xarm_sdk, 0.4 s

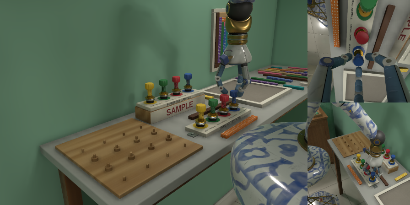R 455 -180 77, 0 -1 -100, 98 -20 0, 38, tips 0 -27 146, 23 14 146, -24 14 146. Base. Camera -80 468 314, 80 -51 -32, -54 -84 -4
arm.set_servo_cartesian([454.9, -179.5, 76.7, 179.8, 0.4, 78.4])
arm.set_gripper_position(227)
arm.move_thumb(0.0, -26.5, 146.2)
arm.move_index(23.5, 13.7, 146.3)
arm.move_middle(-23.6, 13.6, 146.5)
base.move(0.0, 0.0, 0.0)

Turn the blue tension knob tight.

arm.set_servo_cartesian([454.1, -180.2, 74.3, 180.1, 0.0, 123.2])
arm.set_gripper_position(152)
arm.move_thumb(0.0, -18.5, 146.2)
arm.move_index(16.5, 9.7, 146.3)
arm.move_middle(-16.6, 9.7, 146.5)
base.move(0.0, -0.1, 0.0)
